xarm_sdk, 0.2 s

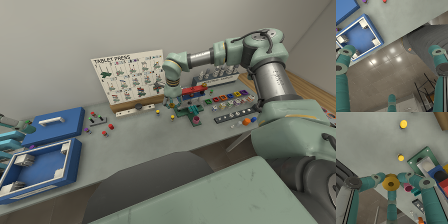R 502 -181 208, 0 0 -100, 33 -95 0, 26, tips 0 -22 146, 18 10 146, -18 11 146. L 328 331 451, 0 0 -100, 0 -100 0, 142, tips 0 82 147, 71 -41 147, -71 -41 147. Base. Camera 98 -23 682, 59 -20 -78, -31 -95 0
right.set_servo_cartesian([501.8, -181.1, 207.9, 179.9, 0.3, 19.0])
right.set_gripper_position(158)
right.move_thumb(0.0, -22.3, 145.9)
right.move_index(17.6, 9.9, 145.9)
right.move_middle(-18.2, 10.6, 145.8)
left.set_servo_cartesian([328.3, 330.6, 450.6, 180.0, 0.1, 0.1])
left.set_gripper_position(850)
left.move_thumb(0.0, 82.0, 146.6)
left.move_index(71.1, -41.1, 146.5)
left.move_middle(-71.1, -41.0, 146.5)
base.move(0.0, 0.0, 0.0)

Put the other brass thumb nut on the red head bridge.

right.set_servo_cartesian([531.0, -210.8, 228.7, 179.9, 0.3, 42.0])
right.set_gripper_position(69)
right.move_thumb(0.0, -8.4, 139.8)
right.move_index(0.7, -0.7, 136.9)
right.move_middle(-1.3, 0.9, 136.9)
left.set_servo_cartesian([328.2, 330.3, 450.7, 180.0, 0.2, 0.1])
